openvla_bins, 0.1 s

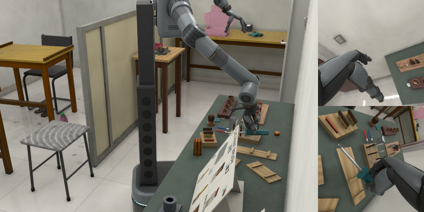R 450 121 1662, 36 93 8, 1 -9 100, 18, tips 17 29 123, 25 63 124, 6 64 124, -14 43 57. L 493 -487 2252, -1 97 24, -99 -4 13, 96, tips 17 13 122, 29 -106 123, 6 -107 125, -18 -107 121. Base. Camera 885, -1 -92 -39

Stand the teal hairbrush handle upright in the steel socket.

128 123 126 128 128 128 10 128 128 128 128 128 128 128 128 128 128 128 128 128 128 128 128 128 128 255 128 128 128 128 128 128 128 128 128 128 128 128 128 128 128
